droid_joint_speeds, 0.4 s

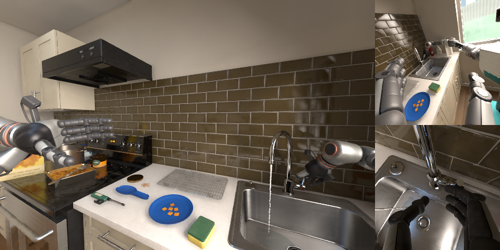R joints -19 106 18 56 -66 59 -106, 578 -779 1025, 61 -15 -78, -25 -97 0, 33, tips 0 -26 144, 23 23 146, 0 25 147, -23 24 146. L joints 83 30 -38 77 -40 80 -155, 517 98 1279, -26 -96 -9, -89 27 -35, 126, tips 0 76 145, 23 -74 147, 0 -74 147, -23 -74 147. Torso joints 537. Base. Camera 136 -28 1335, 95 -31 -6, -31 -95 0

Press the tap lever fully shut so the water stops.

[-0.44, 0.17, 0.14, -0.35, 0.39, -0.05, -0.25, 0.74, 0.000, 0.000, 0.000, 0.000, 0.000, 0.000, 0.000, 0.000, 0.000, 0.000, 0.000, 0.000, 0.00, 0.00, 0.00, 0.00, 0.00, 0.00, 0.00, 0.00, 0.000, 0.000, 0.000, 0.000, 0.000, 0.000, 0.000, 0.000, 0.000, 0.000, 0.000, 0.000, 0.000, 0.000, 0.000, 0.000]
